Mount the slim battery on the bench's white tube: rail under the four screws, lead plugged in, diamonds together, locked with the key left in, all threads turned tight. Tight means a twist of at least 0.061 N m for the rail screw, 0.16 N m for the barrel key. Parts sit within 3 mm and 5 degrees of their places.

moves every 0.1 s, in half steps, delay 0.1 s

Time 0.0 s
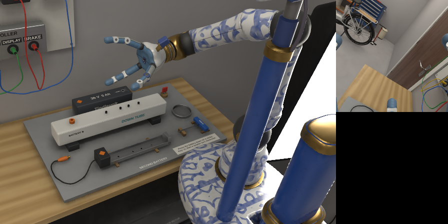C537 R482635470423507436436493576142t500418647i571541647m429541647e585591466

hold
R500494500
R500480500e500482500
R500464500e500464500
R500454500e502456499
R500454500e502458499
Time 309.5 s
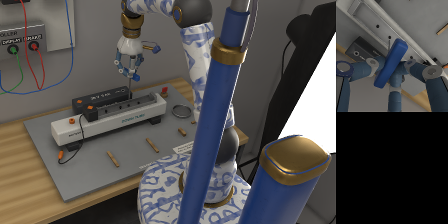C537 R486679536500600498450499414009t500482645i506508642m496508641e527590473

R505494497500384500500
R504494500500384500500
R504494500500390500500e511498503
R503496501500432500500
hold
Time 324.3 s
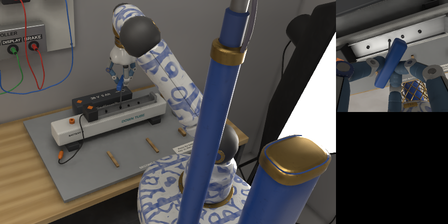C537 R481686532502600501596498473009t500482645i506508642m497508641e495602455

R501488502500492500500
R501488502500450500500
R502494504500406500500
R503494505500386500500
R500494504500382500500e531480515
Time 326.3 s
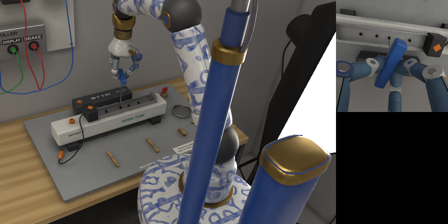C537 R478680532499600497409498459009t500482645i506508642m497508641e520591469

R504494495500384500500
R504494495500384500500
R504494498500382500500
R504494500500382500500
R504494500500392500500
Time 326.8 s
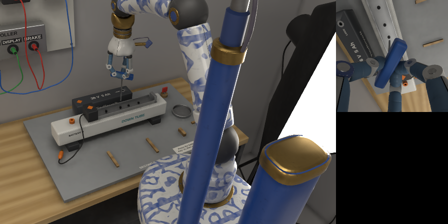C537 R479678531502600497486498401009t500482645i506508642m497508641e524590471

R504496498500434500500
R502498499500476500500
hold
hold
R502514499501500502500
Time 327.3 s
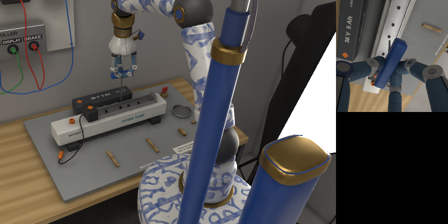C537 R480677531503600498538498407009t500482645i506508642m497508641e526589471

R502526499e492502498
R500528500
R497526499
R500520500
R500512500
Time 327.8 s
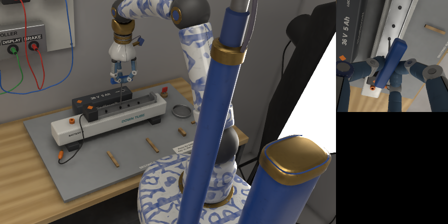C537 R480684531502600499538498408009t500482645i506508642m497508641e524590472

R500510500
R500510500
hold
hold
R497502499500550500500
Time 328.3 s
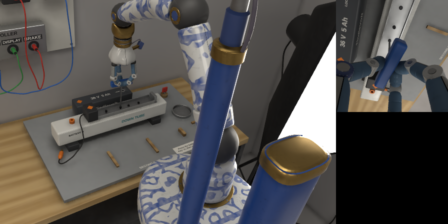C537 R480686531502600499538498408009t500482645i506508642m497508641e524591473

R496502500500598500500
R496502502500616500500
R495502503500618500500
R496502505500618500500
R496502505500620500500
